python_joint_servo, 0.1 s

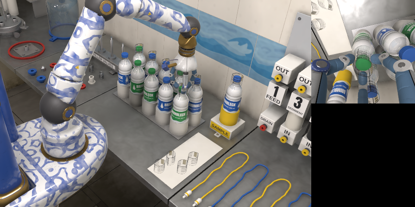R joints -6 29 -25 92 14 63 -71, 527 -105 232, -1 1 -100, 67 74 0, 34, tips 0 -25 147, 21 12 147, -22 12 147. Torso joints 581. Base. Camera -342 -814 1027, 56 55 -62, 72 -69 4
arm.servo_j([-0.102, 0.502, -0.443, 1.606, 0.239, 1.098, -1.238])
arm.gripper.move(0.034)
arm.move_thumb(0.000, -0.025, 0.147)
arm.move_index(0.021, 0.012, 0.147)
arm.move_middle(-0.022, 0.012, 0.147)
torso.move(0.581)
base.move(0.000, 0.000, 0.000)

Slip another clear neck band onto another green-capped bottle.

arm.gripper.move(0.019)
arm.move_thumb(0.000, -0.023, 0.146)
arm.move_index(0.018, 0.011, 0.146)
arm.move_middle(-0.020, 0.011, 0.146)
